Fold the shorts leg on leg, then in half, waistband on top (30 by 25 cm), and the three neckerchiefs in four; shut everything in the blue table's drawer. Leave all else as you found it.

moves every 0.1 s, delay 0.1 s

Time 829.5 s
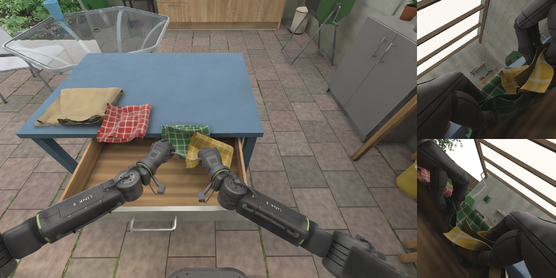C550 R494637343473575560469434568000t512529605i517542605m502541606r489538602l477540592e578620263 L468637349528576559468566431000t512469605i514456606m503458606r489461603l477426592e393602259 E500550

hold
Li502515494
hold
hold
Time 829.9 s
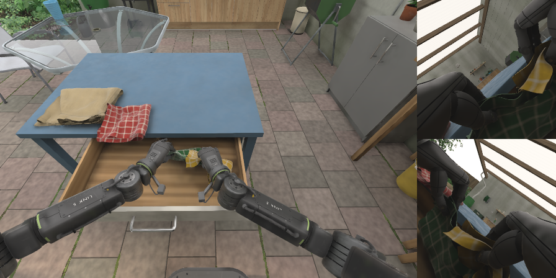C550 R494637343473575560469434568000t512529605i517542605m502541606r489538602l477540592e578620263 L468637349528576559468566431000t512469605i515456606m503458606r489461603l477426592e393602259 E500550

hold
hold
hold
hold
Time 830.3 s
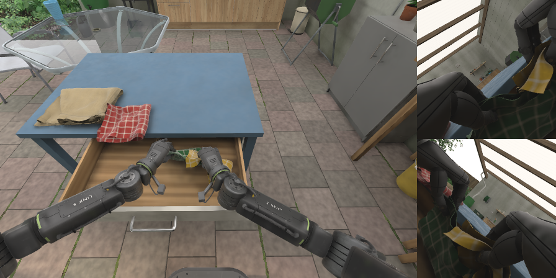C550 R494637343473575560469434568000t512529605i517542605m502541606r489538602l477540592e578620263 L468637349528576559468566431000t513469605i515456606m503458606r489461603l477426592e393602259 E500550

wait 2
R500501496498499499500 L500500497499501501500
R500502494497499498500 L500502494497501502500
R500503491495498497500 L500503491495502503500
R499504489494498497500 L500504488494502503500
R499505487493498497500 L500505487493502504500
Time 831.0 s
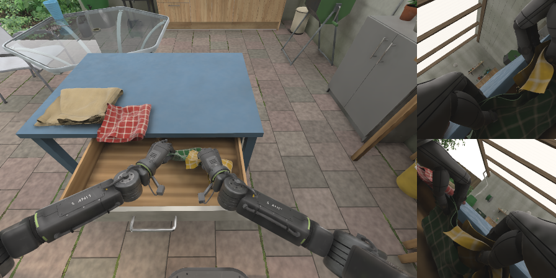C550 R494638341474578557466437570000t512529605i517542605m502541606r489538602l477540592e580619264 L467638347527578556466562430000t513469605i515456606m503458606r489461603l477426592e391599260 E500550

R499506486492498496500 L499506486492502504500
R499506486492498496500 L500507485492503504500
R499507486491497496500 L499506485492503504500
R499506486492497496500 L500506486492503504500
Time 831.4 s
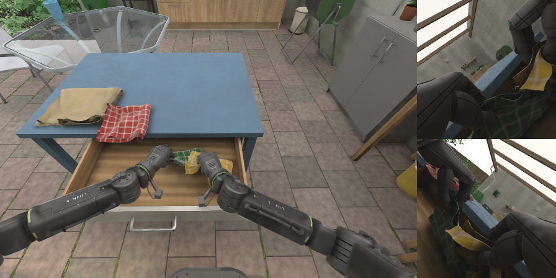C550 R493641337476584549462445575000t512529605i517542605m502541606r489538602l477540592e581618265 L467641343525584549461555426000t513469605i515456606m503458606r489461603l477426592e389595261 E500550

R500505486492498496500 L499505487492502504500
R499505488493498496500 L500505488493502504500
R499504490494498497500 L500504490494502503500
L500502493
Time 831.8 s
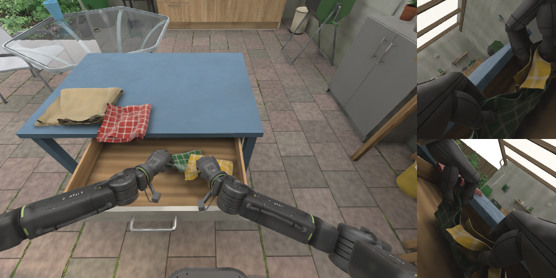C550 R493643333478589541458454578000t512529605i517542605m502541606r489538602l477540592e582617266 L467643338522589541457546422000t513469605i515456606m503458606r489461603l477426592e387592263 E500550

R500501496
L500500498
hold
R501499499
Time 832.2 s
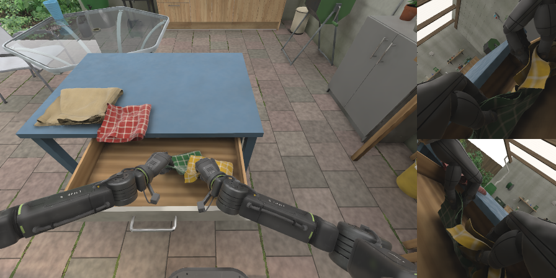C550 R493644331479590538457456579000t512529605i517542605m502541606r489538602l477540592e582616267 L466644337522590538456544422000t513469605i515456606m503458606r489461603l477426592e387591263 E500550

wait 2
R500501499499500499500 L501501498499500501500
R500504498498500498500 L500504497497500502500
R499507496496500498500 L500506496496500502500
R499508495495500497500 L500508496495500503500
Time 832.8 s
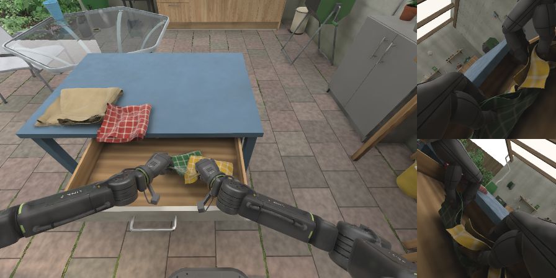C550 R492645331480591536456459580000t512529605i517542605m502541606r489538602l477540592e582616267 L466645337520591536455541421000t513469605i515456606m503458606r489461603l477426592e387591264 E500550

R499509495494499497500 L500509496495500503500
R499510495494499497500 L500511495494501504500
R499511495494499496500 L499511494494501504500
R499512494494500496500 L499511494493501504500
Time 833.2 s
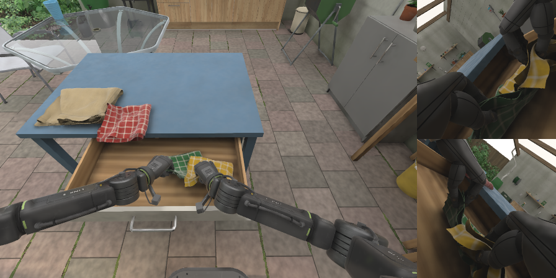C550 R492648329483594530454466582000t512529605i517542605m502541606r489538602l477540592e580616268 L466648335517594530453535419000t513469605i515456606m503458606r489461603l477426592e387590266 E500550

R499511494494500496500 L499511495494501504500
R499510495494499497500 L500510495494501503500
R499508496495499497500e498497507 L500509496495500503500
R499507497496499498500 L500507496496500502500
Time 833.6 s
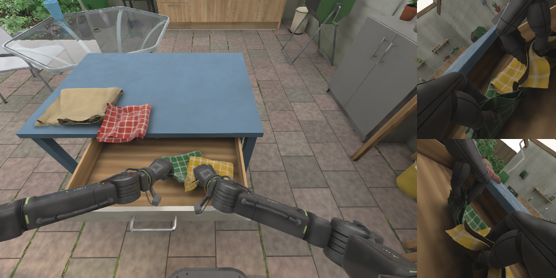C550 R492652328487596523452473584000t512529605i517542605m502541606r489538602l477540592e579616270 L466652333514596523452527417000t513469605i515456606m503458606r489461603l477426592e388590267 E500550

R500504497 L500504497497500502500
R501502498498500499500
hold
L501499499
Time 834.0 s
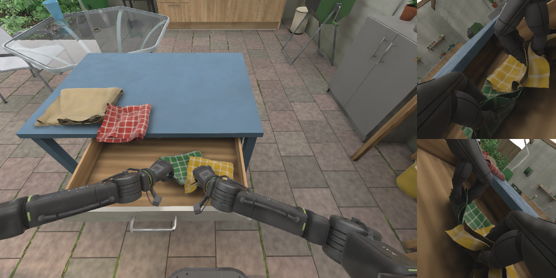C550 R492654327488597521452476584000t512529605i517542605m502541606r489538602l477540592e579616271 L465654333512597521451524416000t513469605i515456606m503458606r489461603l477426592e388589268 E500550

hold
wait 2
R500502499 L501501499
R500504499499501499500 L501504499499499501500
R500507499498501499500 L501507499498499501500
